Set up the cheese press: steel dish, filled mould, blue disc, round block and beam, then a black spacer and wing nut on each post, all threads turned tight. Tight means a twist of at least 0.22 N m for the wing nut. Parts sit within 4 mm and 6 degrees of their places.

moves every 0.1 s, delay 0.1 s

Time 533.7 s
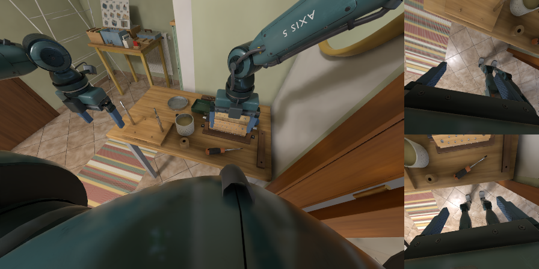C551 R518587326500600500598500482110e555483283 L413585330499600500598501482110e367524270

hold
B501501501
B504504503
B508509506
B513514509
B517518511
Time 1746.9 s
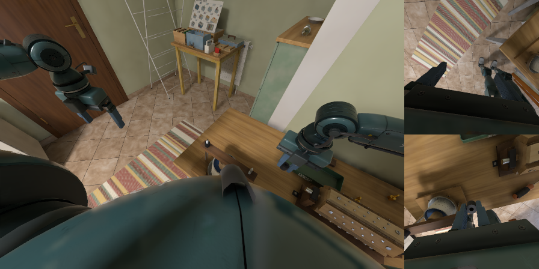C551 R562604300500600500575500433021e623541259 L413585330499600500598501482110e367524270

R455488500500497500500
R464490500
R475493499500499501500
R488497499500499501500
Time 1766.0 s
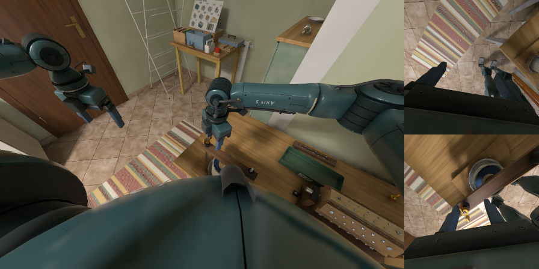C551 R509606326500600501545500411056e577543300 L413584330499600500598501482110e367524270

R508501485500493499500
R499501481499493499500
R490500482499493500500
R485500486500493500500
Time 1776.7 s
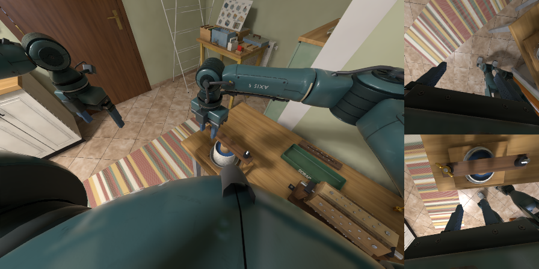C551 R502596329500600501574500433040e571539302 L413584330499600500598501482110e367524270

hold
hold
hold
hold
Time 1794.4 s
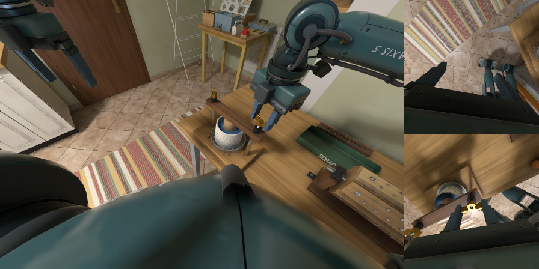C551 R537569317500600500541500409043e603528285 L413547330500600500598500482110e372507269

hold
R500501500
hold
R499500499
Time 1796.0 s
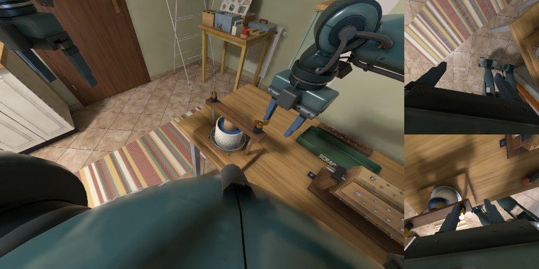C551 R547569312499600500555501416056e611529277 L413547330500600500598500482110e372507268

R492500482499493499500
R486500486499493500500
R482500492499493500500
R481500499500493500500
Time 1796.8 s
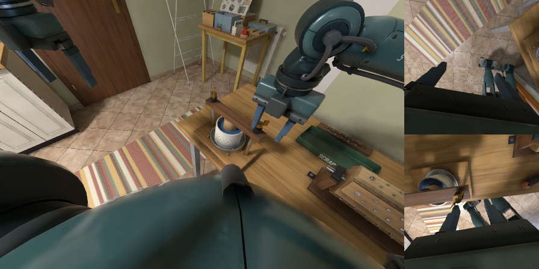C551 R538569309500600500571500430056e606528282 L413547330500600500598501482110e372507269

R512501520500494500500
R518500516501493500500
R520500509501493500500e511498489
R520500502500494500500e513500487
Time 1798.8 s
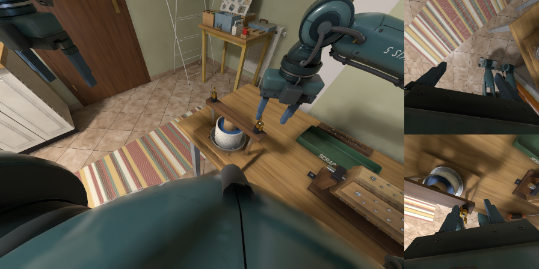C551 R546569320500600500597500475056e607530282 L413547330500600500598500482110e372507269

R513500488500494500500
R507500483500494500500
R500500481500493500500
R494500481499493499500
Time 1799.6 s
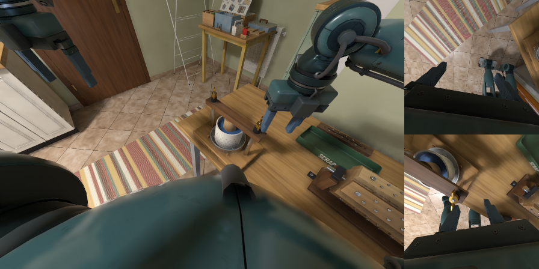C551 R545569310500600500600500495056e611531278 L413547330500600500598500482110e372507268

R488500518500493500500e487496513
R493501523500493500500
R501500525501493500500
R508501522501493500500
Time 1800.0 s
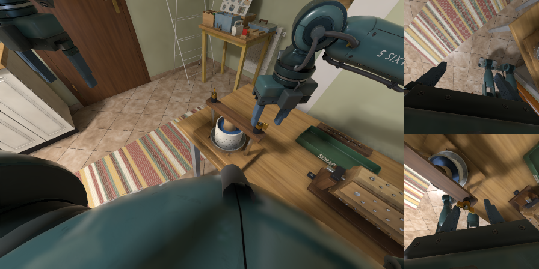C551 R541570318500600500600500506056e605531284 L413547330500600500598500482110e372507269

R513500515500494500500
R516500507500494500500
R517500498500494500500
R516500491500493500500
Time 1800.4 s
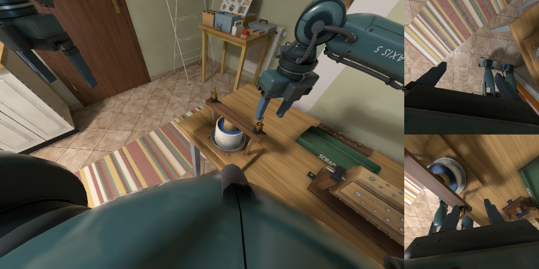C551 R546570323500600500599500516056e606532284 L413547330500600500598500482110e372508269

R512500484500493500500
R505500480500493500500
R497500481500493500500
R491500484500493500500
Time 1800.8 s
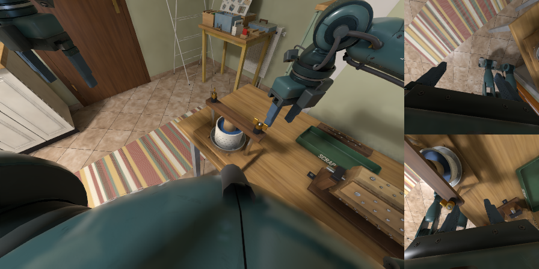C551 R550570317500600500596500526056e611532278 L413547330500600500598500482110e372508269

R485500491499493500500
R481501499499493500500
R481501508500493500500
R482501513500494500494
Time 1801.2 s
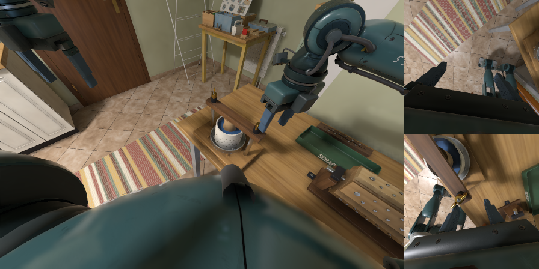C551 R544570315500600500593500536056e609532281 L413547330500600500598500482110e372508269

R484502508500496500500
R487503500500499500494
R493502497
R498500499500500501494
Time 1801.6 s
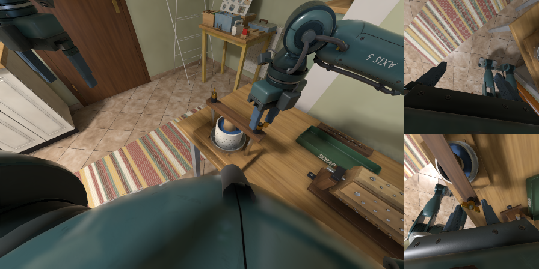C551 R538571317501600500591500541045e603533286 L413547330500600500598500482110e372507269

hold
R500500500500500500494
hold
R500500500500500500494
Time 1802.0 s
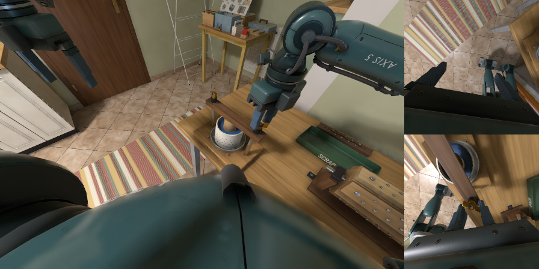C551 R537571317500600500591500541033e603533286 L413547330500600500598500482110e372507269

hold
hold
R500500500500521500500e502495498
R500500500500541499500
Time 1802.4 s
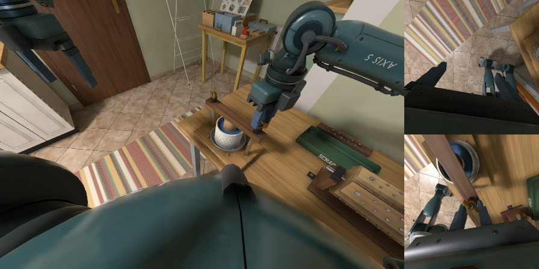C551 R537571317500600500593500537027e603533286 L413547330500600500598500482110e372507269

R500500500500547499497
R500500500500548500496
R500500500500548500500
R500500499500545499500
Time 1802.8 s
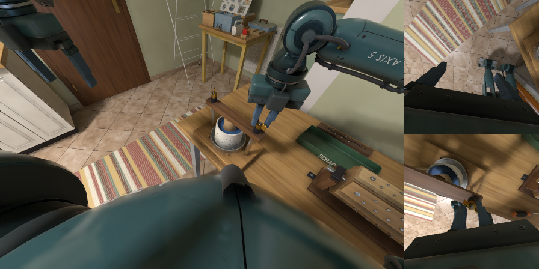C551 R537571317500600500594500467024e603530286 L413547330500600500598500482110e372507269

R500500500500528500500
R500500500500510500500
R500500500500503500500
hold
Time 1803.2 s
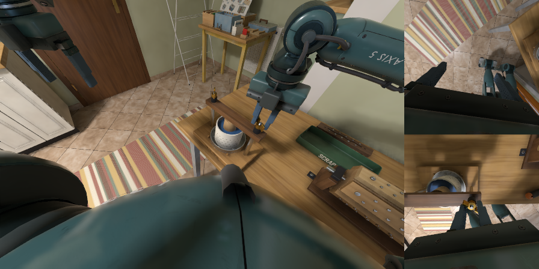C551 R537571317500600500579500438025e604530285 L413547330500600500598500482110e372507269

R500500500500502500515
hold
hold
hold
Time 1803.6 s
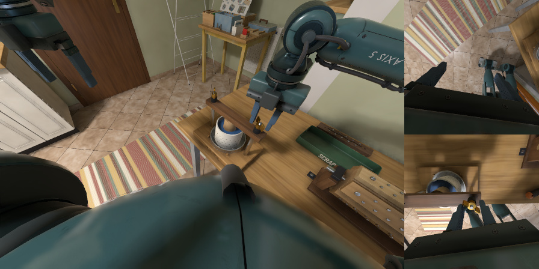C551 R538571317500600500578500437040e604530285 L413547330500600500598500482110e372507269

hold
hold
R502488499
R506476498
R519469496e511477485
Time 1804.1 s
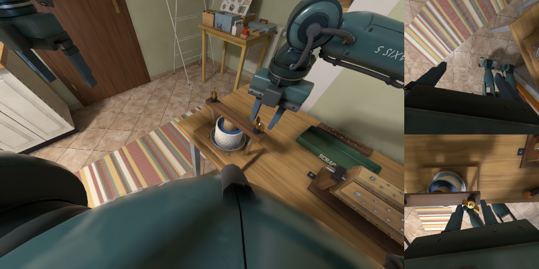C551 R538567316500600500577500437040e604529285 L413547330500600500598500482110e372507268

R532469492e520475474
R541472489e525484468
R545478488e525488464
R545481489e523492464
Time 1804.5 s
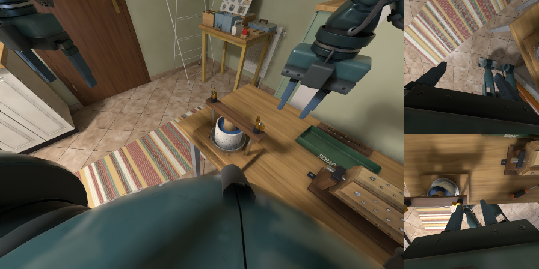C551 R553555312500600500577500437040e611520275 L413547330500600500598500482110e372507269

R542483489e519495467
R533487492e513493473
R523491494e508495481
R512495497
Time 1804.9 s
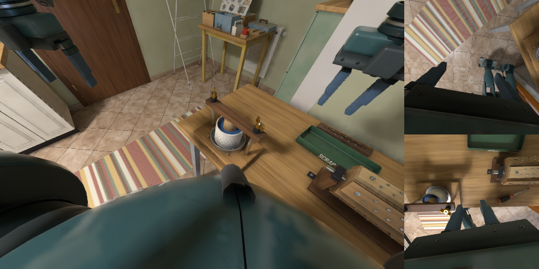C551 R569548308500600500578500437040e620517261 L413547330500600500598500482110e372507269

hold
hold
hold
R500500500
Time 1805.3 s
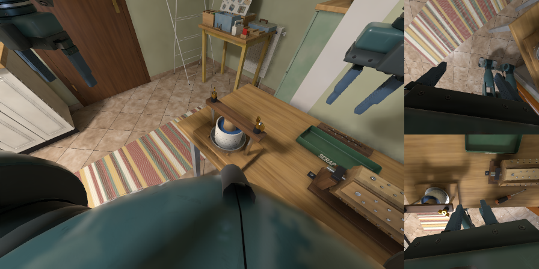C551 R571547308500600500578500437040e621517258 L413547330500600500598500482110e372507269

hold
hold
hold
hold
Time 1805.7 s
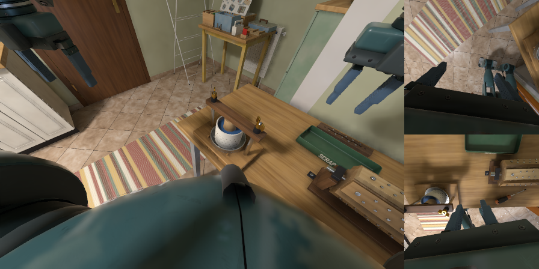C551 R571547308500600500578500437040e621517258 L413547330500600500598500482110e372507269

hold
hold
hold
hold
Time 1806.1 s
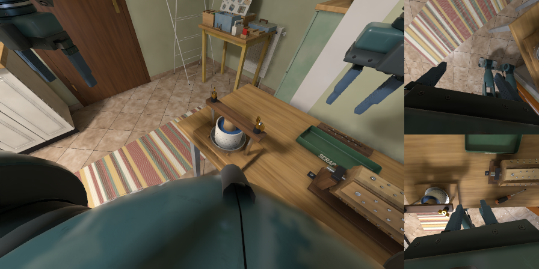C551 R571547308500600500578500437040e621517258 L413547330500600500598500482110e372507269

done
